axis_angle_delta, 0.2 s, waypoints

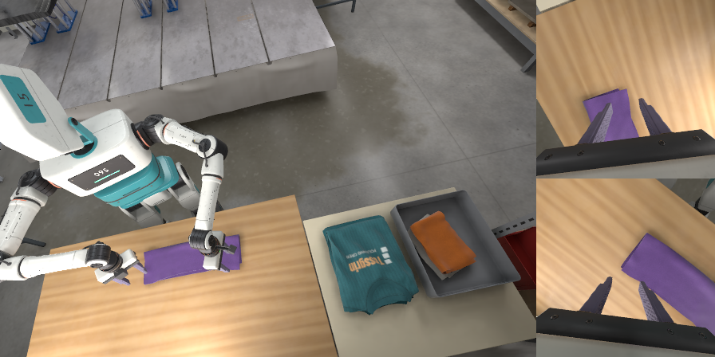R 458 -116 131, 8 -13 -99, -18 97 -15, 62. L 587 243 133, 11 2 -99, 86 -51 8, 61. Base. Camera 876 414 1154, -46 12 -88, 46 88 -12

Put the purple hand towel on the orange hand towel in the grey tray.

right position: 0.2 0.4 0.0; rotation: 0.09 -0.19 -0.98 18.4
left position: -0.2 -0.4 -0.1; rotation: 0.07 0.08 -0.99 6.5
